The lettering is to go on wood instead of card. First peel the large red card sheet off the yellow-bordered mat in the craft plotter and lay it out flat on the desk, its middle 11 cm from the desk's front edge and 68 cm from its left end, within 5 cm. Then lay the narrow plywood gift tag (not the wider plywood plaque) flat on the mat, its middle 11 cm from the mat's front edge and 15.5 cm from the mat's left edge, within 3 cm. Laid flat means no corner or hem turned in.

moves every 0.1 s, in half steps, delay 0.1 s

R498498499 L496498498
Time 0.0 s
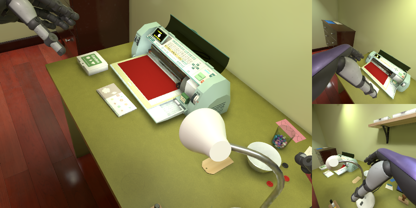C544 R571614304457568559558471576168t526482716i537682718m507683719r478684713l451681680e537657158 L435607440576565503504500400168t526518716i537318718m507317719r478316713l451319680e309656372

R498498499 Li499500500m500503500
L498498499i496500500m500534497r500518502l500504502
Li493500499m501577474r501572489l503539511
Li492500499m503593433r503602448l510593492
Li494499499m503565426r504585407l513604443
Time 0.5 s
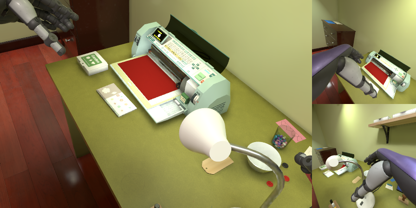C544 R571614304457568559558471576168t526482716i537682718m507683719r478684713l451681680e537657158 L435607440576565503504500400154t526519716i533318718m507359713r478346714l452332686e309656372

Lm503526449r503537421l509565421
Li499500500m501506481r501506459l502516439
Lm501502489l500499478
Lm500500492r501500497l501499496
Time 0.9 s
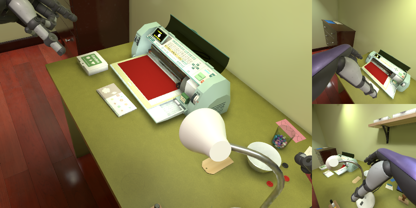C544 R571614304457568559558471576168t526482716i537682718m507683719r478684713l451681680e537657158 L435607440576565503504500400122t526519716i527317717m511424638r482430619l463434614e309656372

Ll501500497
Ll501500497
L497500501l501500497
L502506508502506501500l501499498
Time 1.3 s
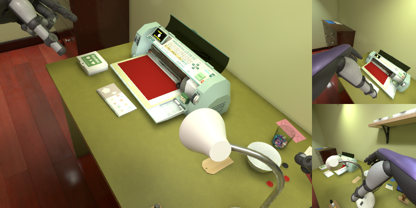C544 R571614304457568559558471576168t526482716i537682718m507683719r478684713l451681680e537657158 L435607440576565503504500400122t526519716i527317717m511424630r483430616l463433607e309656372

L508516515503514504500l500499498
L515530526504522505500
L520540535506526506500
L521544541506528506500
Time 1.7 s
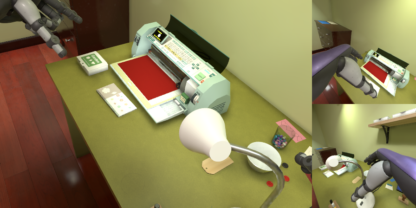C544 R571614304457568559559471576168t526482716i537682718m507683719r478684713l451681680e537657158 L438611443574567496493502400122t526519716i527317717m511424630r483430616l463432605e307655372

L521546541506530506500
L523546542510528507500
L524548540511524508500
L525546538512524511500
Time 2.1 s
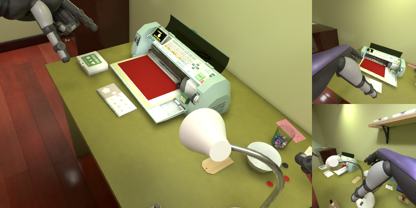C544 R571614304457568560559471576168t526482716i537682718m507683719r478684713l451681680e537657158 L443622451566573481467505406122t526519716i527318717m511424630r483430616l463432605e305650377

L525546538512524511500
L524546540514522512500
L525546538516520513500
L525542534520518513500
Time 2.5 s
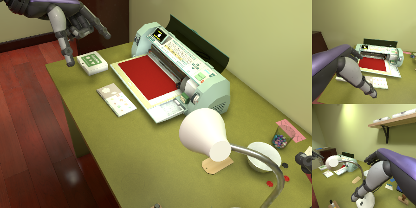C544 R571614304457568560559471575168t526482716i537682718m507683719r478684713l451681680e537657158 L449633459552581472446506416122t526519716i527318717m511424630r483430616l463432605e307640387

L526542532521518511500
L524542531521518511500
L524544531523518512500
L523540528524518510500
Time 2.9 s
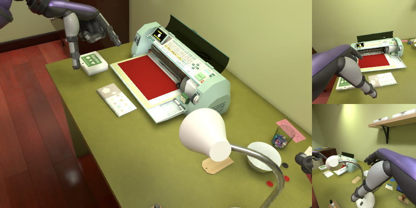C544 R571614304457568560559471575168t526482716i537682718m507683719r478684713l451681680e537657158 L454644467536589474430508429122t526519716i527318717m511424630r483430616l463432605e311631397

L521538525527518510500
L519538524527516510500
L519538524527516510500
L520538522526518507500
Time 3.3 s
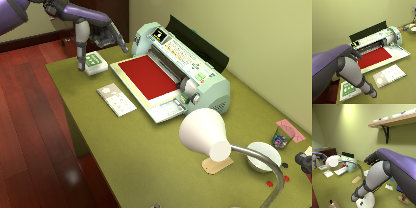C544 R571614304457568560559471575168t526482716i537682718m507683719r478684713l451681680e537657158 L459654474522596483418509444122t526519716i527318717m511424630r483430616l463432605e318625403

L519540519522516505500
L518546521520514504500
L520550522519514503500
L516546520517512502500
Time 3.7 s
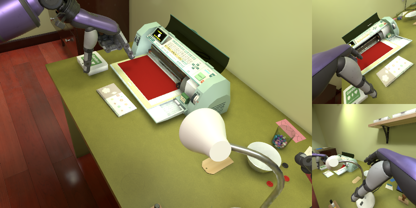C544 R571614304457568560559471576168t526482716i537682718m507683719r478684713l451681680e537657158 L463664480513599496410510458122t526519716i527318717m511424630r483430616l463432605e324624406

L510536515515508501500
L503516506510504498500
hold
hold
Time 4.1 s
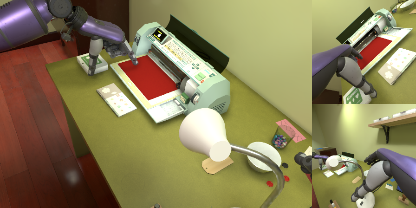C544 R571614304457568559558471576168t526482716i537682718m507683719r478684713l451681680e537657158 L466672484510599503406510467122t526519716i527318717m511424630r483430616l463432605e328626406

hold
hold
L498498499
hold
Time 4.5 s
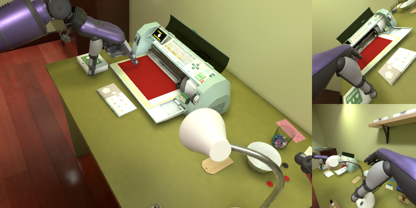C544 R571614304457568559558471576168t526482716i537682718m507683719r478684713l451681680e537657158 L466672484511599504407511466122t526519716i527318717m511424630r483430616l463432605e327627405

L496496498
hold
hold
hold
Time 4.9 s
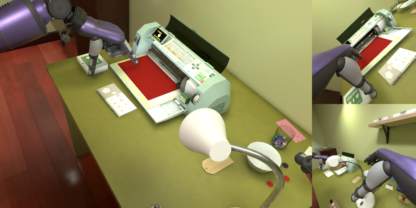C544 R571614304457568559558471576168t526482716i537682718m507683719r478684713l451681680e537657158 L466671484511599504407511466122t526519716i527318717m511424630r483430616l463432605e327627405

L496500498
hold
hold
hold
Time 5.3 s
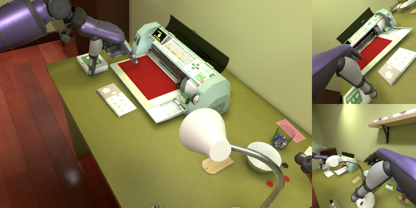C544 R571614304457568559558471576168t526482716i537682718m507683719r478684713l451681680e537657158 L466672484511599504407511466122t526519716i527318717m511424630r483430616l463432605e327627405

hold
hold
hold
hold
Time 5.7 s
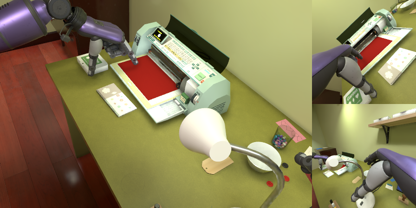C544 R571614304457568559558471576168t526482716i537682718m507683719r478684713l451681680e537657158 L466672484511599504407511466122t526519716i527318717m511424630r483430616l463432605e327627405

hold
hold
hold
hold
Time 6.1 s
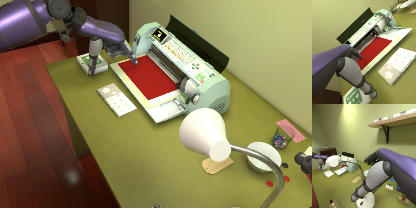C544 R571614304457568559558471576168t526482716i537682718m507683719r478684713l451681680e537657158 L466672484511599504407511466122t526519716i527318717m511424630r483430616l463432605e327627405

hold
hold
hold
hold
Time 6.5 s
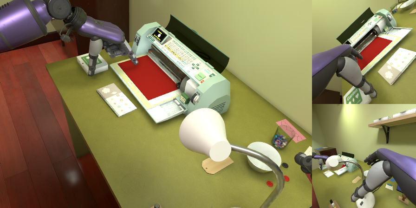C544 R571614304457568559558471576168t526482716i537682718m507683719r478684713l451681680e537657158 L466672484511599504407511466122t526519716i527318717m511424630r483430616l463432605e327627405

hold
hold
L497506496
L501516494
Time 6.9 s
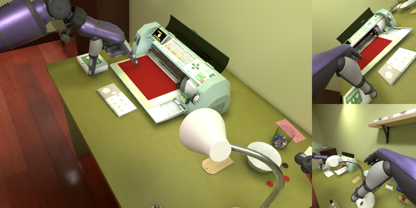C544 R571614304457568559558471576168t526482716i537682718m507683719r478684713l451681680e537657158 L466672484511599504407511466122t526519716i527318717m511424630r483430616l463432605e327627405

L502518492
L502512492
L498504495
hold
